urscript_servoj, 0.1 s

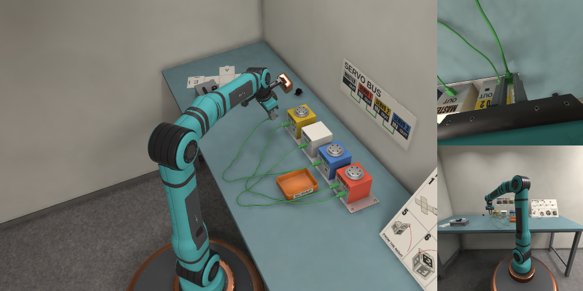R joints -35 -1 108 -10 60 40, 595 327 897, 26 0 -97, 2 100 1, 14. Base. Camera -64 -803 2000, 24 68 -69, 89 -43 -12
servoj([-0.6022, -0.0114, 1.8854, -0.1716, 1.0516, 0.6960])
rq_move(223)
set_base([0.000, 0.000, 0.0000])

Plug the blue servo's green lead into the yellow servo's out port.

servoj([-0.5231, -0.0691, 1.9648, -0.1744, 1.0332, 0.6723])
rq_move(255)
set_base([0.000, 0.000, 0.0001])
